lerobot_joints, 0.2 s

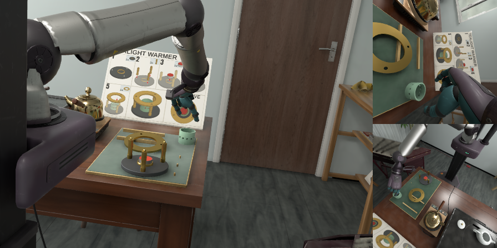R joints 36 76 40 54 -8 22 -93, 793 -171 893, 41 -32 -86, 62 79 0, 48, tips 15 4 124, 15 90 125, 6 44 74, -10 40 66, -22 39 59. Torso joints 737. Camera -585 -377 1271, 95 14 -28, 18 -98 11
{"j1.pos": 36.1, "j2.pos": 75.9, "j3.pos": 40.3, "j4.pos": 53.7, "j5.pos": -7.6, "j6.pos": 21.7, "j7.pos": -92.5, "grip.pos": 50, "thumb_x.pos": 14.7, "thumb_y.pos": 3.7, "thumb_z.pos": 124.2, "index_x.pos": 15.1, "index_y.pos": 89.5, "index_z.pos": 125.5, "middle_x.pos": 6.2, "middle_y.pos": 43.5, "middle_z.pos": 74.2, "ring_x.pos": -9.5, "ring_y.pos": 39.7, "ring_z.pos": 66.2, "little_x.pos": -21.6, "little_y.pos": 38.8, "little_z.pos": 59.2, "t1.pos": 737.5}

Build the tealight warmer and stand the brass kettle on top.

{"j1.pos": 34.2, "j2.pos": 78.4, "j3.pos": 39.2, "j4.pos": 50.0, "j5.pos": -7.6, "j6.pos": 20.8, "j7.pos": -91.5, "grip.pos": 49, "thumb_x.pos": 15.5, "thumb_y.pos": 4.2, "thumb_z.pos": 124.1, "index_x.pos": 15.2, "index_y.pos": 89.4, "index_z.pos": 125.4, "middle_x.pos": 6.2, "middle_y.pos": 43.5, "middle_z.pos": 74.3, "ring_x.pos": -9.5, "ring_y.pos": 39.8, "ring_z.pos": 65.5, "little_x.pos": -21.4, "little_y.pos": 38.8, "little_z.pos": 59.3, "t1.pos": 737.5}
